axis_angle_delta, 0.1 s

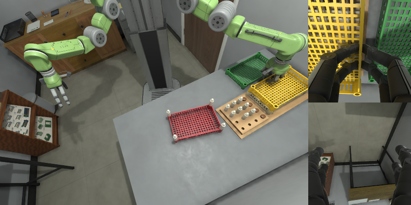R 469 -453 233, 25 -16 -96, 85 51 13, 126, tips 18 -74 147, 18 74 147, -18 74 147, -18 -74 147. L 357 702 77, -8 15 -98, -88 -47 0, 0, tips 18 7 145, 18 -6 146, -18 -6 146, -18 7 146. Base. Camera 882 189 807, -49 -17 -86, -2 98 -18

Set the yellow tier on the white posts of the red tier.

right position: 0.0 0.0 0.0; index: 0.0 0.0 0.0; middle: 0.0 0.0 0.0
left position: 0.0 -0.1 1.5; rotation: 0.43 -0.87 -0.24 2.3; thumb: 0.0 -2.9 -2.0; index: 0.0 4.3 -3.5; middle: 0.0 4.1 -3.3; ring: 0.0 -4.2 -3.3
base: 0.0 0.0 0.0
